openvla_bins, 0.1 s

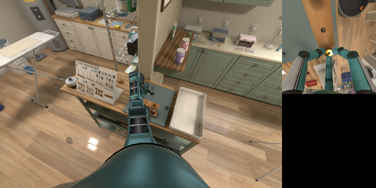R -18 33 884, -19 67 72, -87 22 -44, 20, tips 0 -20 153, 16 9 152, -14 8 153. Base. Camera 888, 0 -61 -79

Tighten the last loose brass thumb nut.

128 128 128 128 156 164 5 128 128 128 128 128 128 128 128 128 128 128 128
